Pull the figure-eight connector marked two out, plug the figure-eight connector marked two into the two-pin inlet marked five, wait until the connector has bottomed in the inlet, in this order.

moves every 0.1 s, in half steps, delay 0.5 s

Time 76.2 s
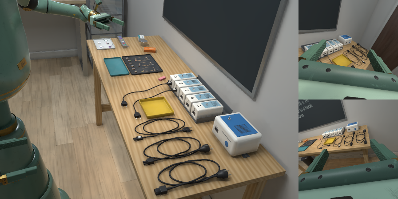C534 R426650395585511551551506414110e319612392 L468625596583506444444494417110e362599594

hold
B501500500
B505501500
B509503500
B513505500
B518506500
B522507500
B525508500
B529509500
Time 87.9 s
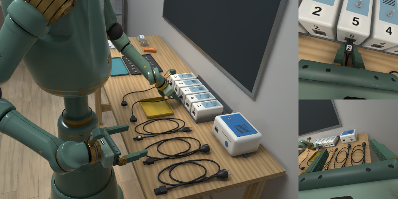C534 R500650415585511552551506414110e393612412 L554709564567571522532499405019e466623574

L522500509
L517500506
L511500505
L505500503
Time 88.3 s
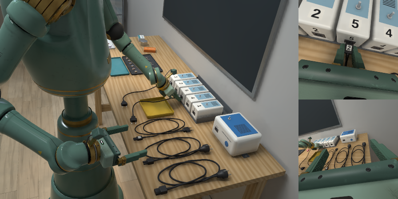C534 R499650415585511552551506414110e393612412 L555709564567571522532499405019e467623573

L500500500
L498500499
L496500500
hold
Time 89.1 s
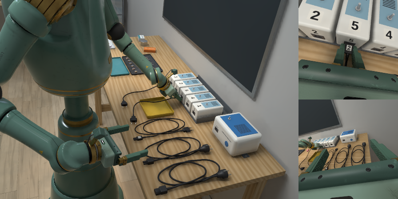C534 R500650415585511552551506414110e393612412 L556709565567571522532499405019e468623573

L500500500
L496494500
L487482495
L473466491
L461450489
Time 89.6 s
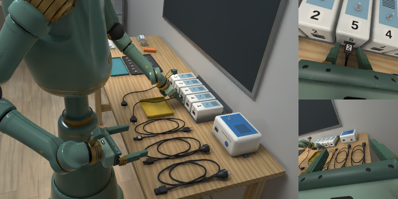C534 R500650415585511552551506414110e393612412 L556709565567571522532499405045e467623574

L457438487
L460434486
L465442489
L473456491
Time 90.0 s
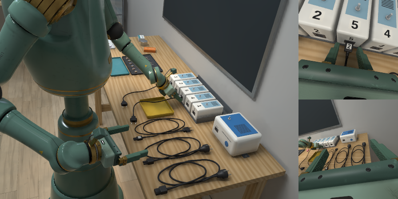C534 R500650415585511552551506414110e393612412 L554707564567571522532499405045e465623575

L485472495
L493488496
hold
hold
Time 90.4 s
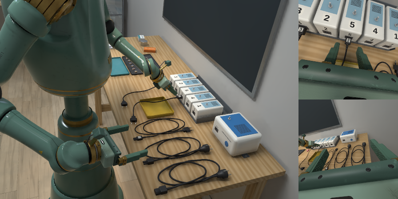C534 R500650415585511552551506414110e393612412 L545694561567571521532499405045e453622584

hold
hold
hold
hold
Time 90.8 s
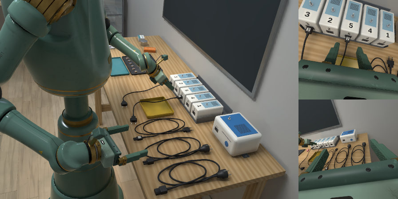C534 R500650415585511552551506414110e393612412 L541688560567571522532499405045e449621587

hold
hold
hold
hold
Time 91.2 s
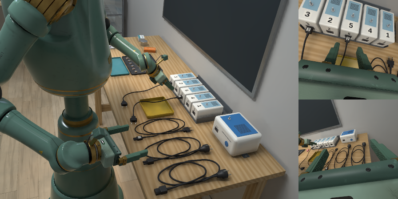C534 R500650415585511552551506414110e393612412 L541688560567571522532499405045e449621587

hold
hold
hold
hold
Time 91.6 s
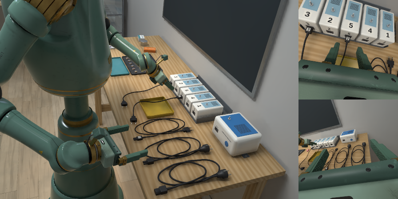C534 R500650415585511552551506414110e393612412 L541688560567571522532499405045e449621587

hold
hold
hold
hold
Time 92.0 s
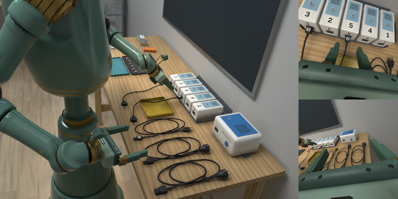C534 R500650415585511552551506414110e393612412 L541688560567571522532499405045e449621587

hold
hold
hold
hold
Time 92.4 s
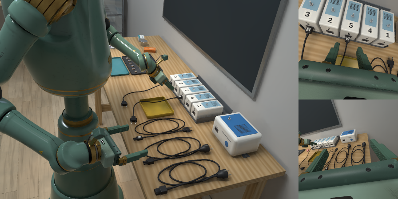C534 R500650415585511552551506414110e393612412 L541688560567571522532499405045e449621587

done
